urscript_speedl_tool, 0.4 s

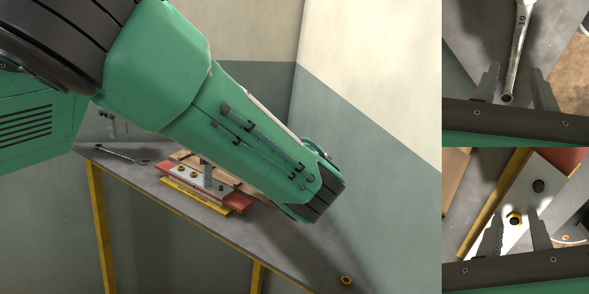R -15 493 790, 0 100 0, 7 0 -100, 32. L -309 470 1009, 0 100 0, -46 0 -89, 40. Base. Camera 1403, 2 45 89, 100 -4 0

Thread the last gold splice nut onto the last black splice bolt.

speedl(in_tool([0.028, 0.031, -0.082, -0.01, 0.00, -0.31]), a=5) # right
rq_move(171) # right
speedl(in_tool([0.000, 0.000, 0.000, 0.00, 0.00, 0.00]), a=5) # left
rq_move(161) # left
set_base([0.000, 0.000, 0.000])
